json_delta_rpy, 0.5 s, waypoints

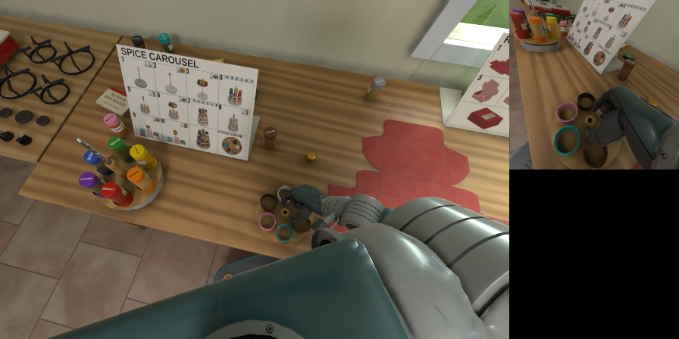R 240 -165 58, -6 43 -90, 99 15 1, 21, tips 15 22 124, 15 72 125, 6 43 74, -10 40 66, -21 39 59. Base. Head -17 66. Camera 107 -23 732, 39 -12 -91, -30 -95 0

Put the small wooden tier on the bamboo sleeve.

{"arm": {"position": {"x": 5.6, "y": 1.0, "z": -14.8}, "rotation": {"roll": -0.1, "pitch": -0.1, "yaw": 0.1}, "grip": 0.17, "thumb": {"thumb_x": 0.0, "thumb_y": 4.0, "thumb_z": 0.0}, "index": {"index_x": 0.0, "index_y": -3.0, "index_z": 0.0}, "middle": {"middle_x": -0.2, "middle_y": 0.4, "middle_z": -0.3}, "ring": {"ring_x": -0.1, "ring_y": 0.7, "ring_z": -0.5}, "little": {"little_x": 0.3, "little_y": 0.0, "little_z": 0.1}}, "base": {"forward": 0.2, "left": 0.0, "turn_left": 0.0}, "head": {"pan": 0.2, "tilt": 0.0}}
